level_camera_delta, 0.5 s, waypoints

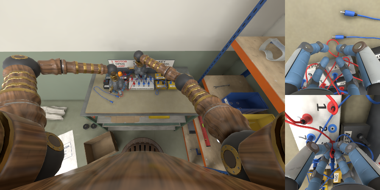R -9 825 684, 7 100 6, 70 -10 71, 7, tips 0 -13 180, 13 0 180, 1 14 181, -13 0 181. L -217 819 512, 0 100 0, -90 0 -43, 34, tips 0 27 179, 27 0 179, 0 -27 179, -27 0 179. Base. Head 0 60. Camera 919, 0 87 50, 100 0 0

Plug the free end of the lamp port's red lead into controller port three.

R500510500500500500493t500534474i452500458m499450456r549500457 L500500500500500500501t500499500i500500501m500500500r500500500 B500500500 E501500
